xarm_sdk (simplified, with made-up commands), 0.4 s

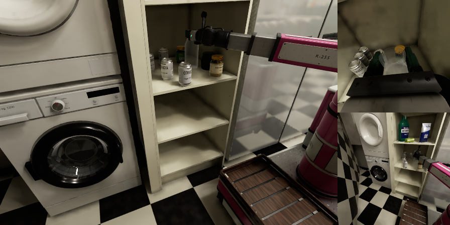R 394 -704 988, 0 -100 0, -100 0 -1, 53. Camera 926 292 1136, -29 -80 -52, -93 37 -4
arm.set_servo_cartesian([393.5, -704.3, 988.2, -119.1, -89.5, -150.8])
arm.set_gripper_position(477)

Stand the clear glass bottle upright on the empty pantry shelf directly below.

arm.set_servo_cartesian([393.6, -704.6, 1016.0, -98.0, -89.6, -171.8])
arm.set_gripper_position(388)
